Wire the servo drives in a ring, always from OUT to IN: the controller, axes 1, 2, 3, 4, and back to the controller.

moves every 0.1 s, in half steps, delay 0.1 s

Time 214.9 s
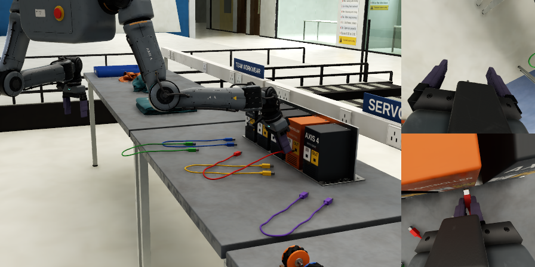C515 R576628669540591513532500405015e470572637 L362619775500600500582500442094e322570695

R522500507
R528498508
R534496510
R539494513
R537494512
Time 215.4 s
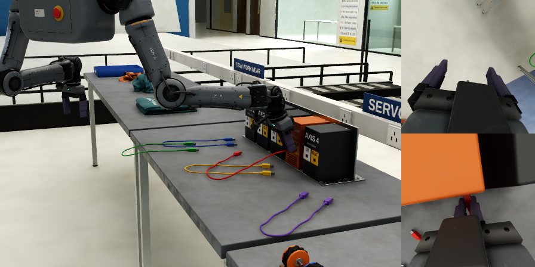C515 R579628670538591513532500405015e476570639 L361619775500600500581500442094e322570695

hold
R520494506
R509498501
R503498499
R498500499
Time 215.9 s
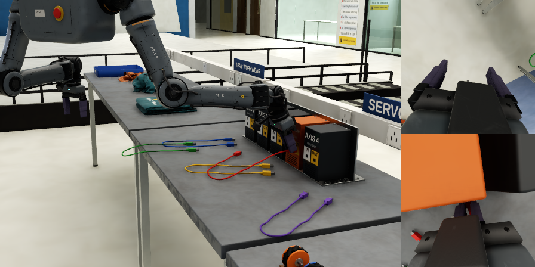C515 R579628670538591513532500405015e474571639 L362619775500600500582500442094e322570695

R497500498
hold
hold
R497498498500500500513
hold
hold
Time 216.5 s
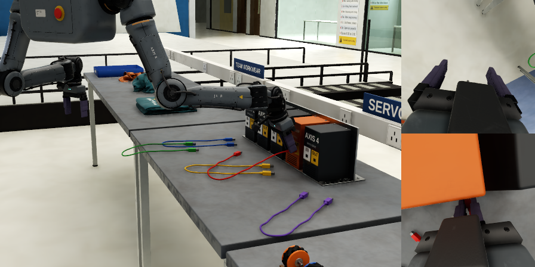C515 R579628670540591513532500405015e474571638 L362619775500600500582500442094e322570695

R497498498
hold
hold
R500498500
R494488498
R487474501500496500506
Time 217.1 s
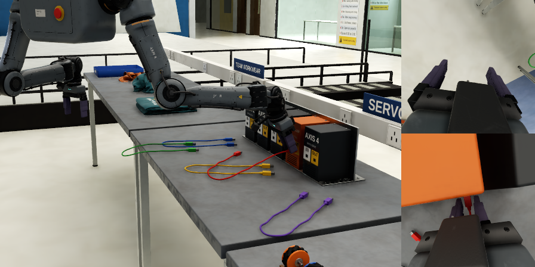C515 R579628670540591513532500405028e473571638 L362619775500600500582500442094e322570695

R468468517500488500500
R447470538500482500500
R432492554500478500500
R430514564500474500500
R430524569500474500500
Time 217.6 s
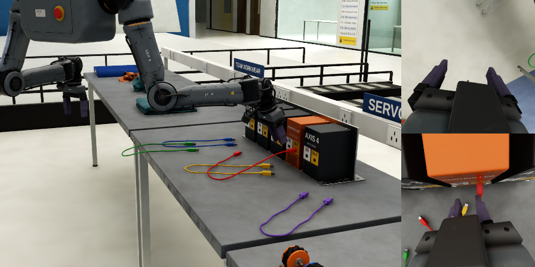C515 R568622677538591518543500410034e465574641 L362619775500600500582500442094e322570695

R430524572500474500500
R429522571502474501500
R429522571502474501500
R429524571500472500500
R430526569500472500500
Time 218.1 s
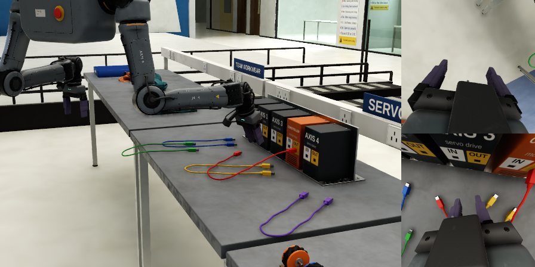C515 R549628696532591527564500423034e455576641 L362619775500600500582500442094e322570695

R436532563500476500500
R443538556500478500500
R463538536500484500500
R484532514502490501500
R497518505
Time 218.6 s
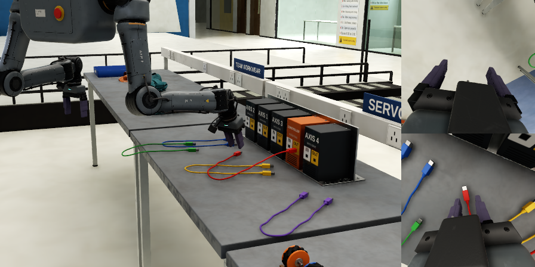C515 R533638712526591533580500440034e453576638 L362619775500600500582500442094e322570695

hold
hold
hold
hold
R504514505500500500492
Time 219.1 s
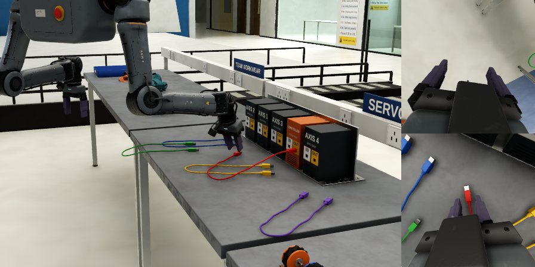C515 R532639712525591534580500440034e453576638 L362619775500600500582500442094e322570695

R507526512
R509526513
R506522509498500499500
R502514504
R501504503
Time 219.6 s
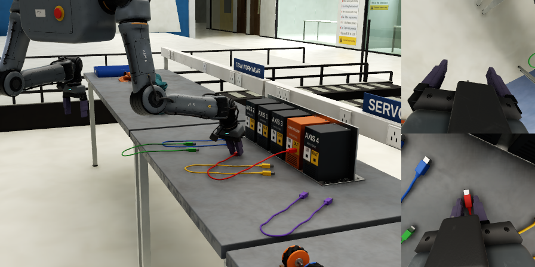C515 R534645715525591533580500441026e456576639 L362619775500600500582500442094e322570695

hold
R500500500500500500474
hold
hold
hold
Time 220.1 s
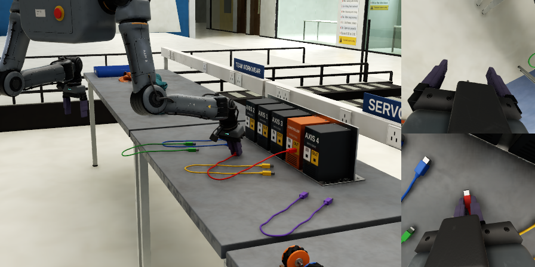C515 R534645715525591534580500441015e456576639 L362619775500600500582500442094e322570695

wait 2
R501484503500506500500
R503468507500512500500
R509456520500520500500
R517452532500528500500
R524460544500534500500
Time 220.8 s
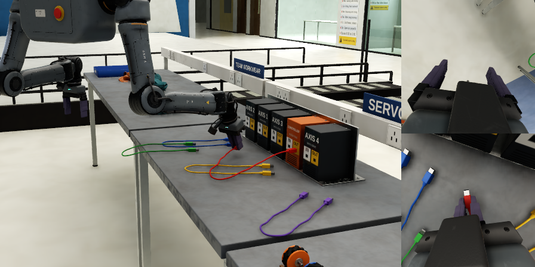C515 R536637719530591530571500429015e455577642 L362619775500600500582500442094e322570695

R526472552500536500500
R529478554500536500500
R529478554501534498500
R530480553500534500500
R531482548500532500500
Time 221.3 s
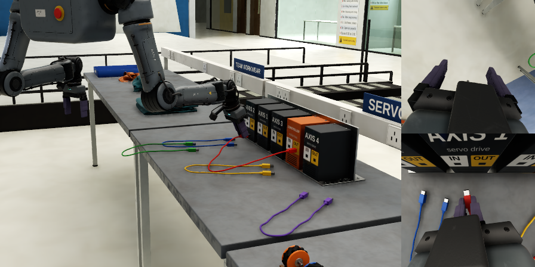C515 R544630733538591518543500410015e466575653 L362619775500600500582500442094e322570695

R533486538500524500500
R528494523500514500500
R515498510500506500500
R503500502
hold
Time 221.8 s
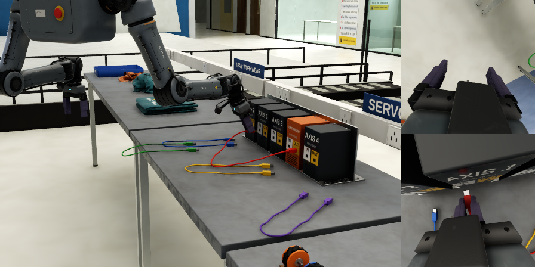C515 R550628739540591513532500405015e472572660 L362619775500600500582500442094e322570695

hold
hold
R509498504
R517498506
R522498507
R522498507
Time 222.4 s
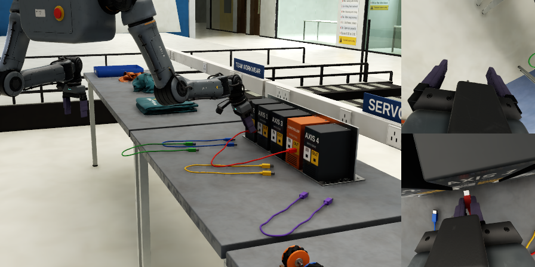C515 R551628740540591513532500405015e473572661 L362619775500600500582500442094e322570695

R523498508
R527496510
R531496511
R536494511
R534492510
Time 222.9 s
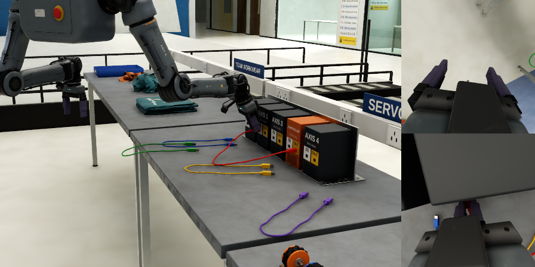C515 R556628741538592513532500405015e477570666 L361619775500600500582500442094e322570695

R531492511
R520494506
R509496501
R503498499
R498498499
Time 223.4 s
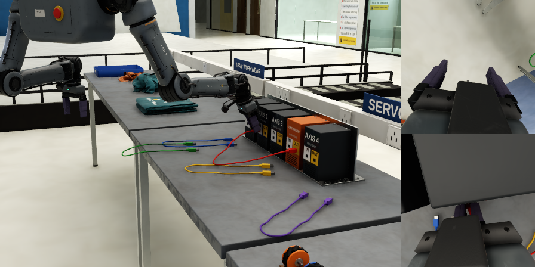C515 R556628741538592513532500405015e476570665 L362619775500600500582500442094e322570695

R497498498
hold
hold
R497498498500500500513
hold
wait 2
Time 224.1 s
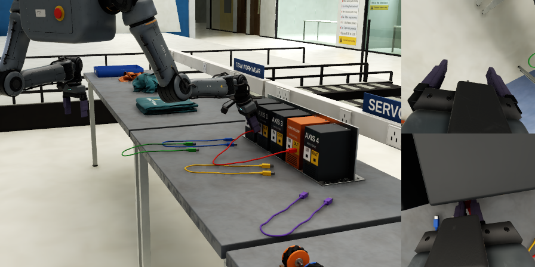C515 R556629741539591514532500405015e476571665 L362619775500600500582500442094e322570695

hold
hold
R498498499
R494484498500502500500
R484472495500502500506
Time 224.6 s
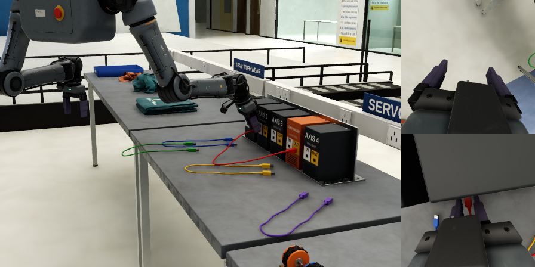C515 R555628741539591514532500405028e475571664 L362619775500600500582500442094e322570695

R456468491500506500500
R426474486500510500500
R405496482500512500500
R398516482500512500500
R396524481500512500500
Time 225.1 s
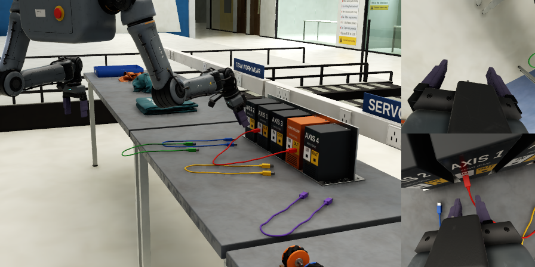C515 R540622738540591511525500403034e471573655 L362619775500600500582500442094e322570695

R398526482500514500500 L500500500
R398524482500514500500
R398524482499512502500
R397524484499512502500
R397526484500512500500
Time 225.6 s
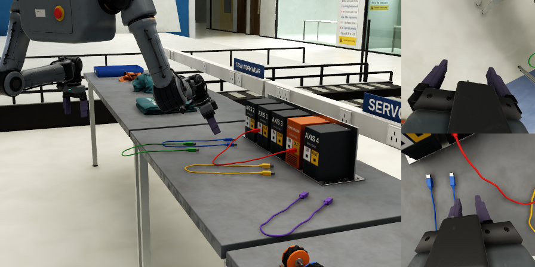C515 R509629732542591505512500401034e475571642 L362619775500600500582500442094e322570695

R400530481500512500500
R411534483500512500500
R437536491499508502500
R467532496499504502500
R487520499
